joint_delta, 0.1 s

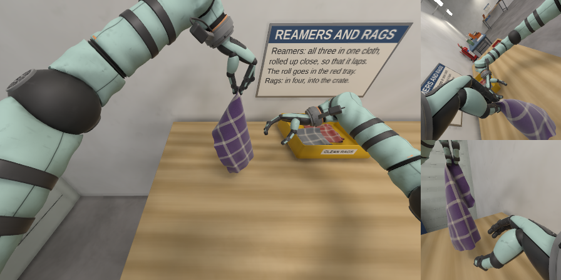R joints 66 57 -33 66 154 -95 19, 573 -217 174, -46 60 -65, 76 65 7, 52, tips 13 7 104, 18 71 105, 3 72 105. L joints 116 26 -54 50 141 -101 2, 550 -73 342, 0 -1 -100, -9 100 -1, 0, tips 12 -31 105, 19 -41 105, 3 -43 102. Torso joints 208. Base. Head 0 30. Camera 174 -2 490, 77 0 -64, 0 -100 0

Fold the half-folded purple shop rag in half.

R533420520376514428544501t500500500i500500500m500500500 L499500500501500500500500t505471486i495521489m500504498 B500500500 E500499
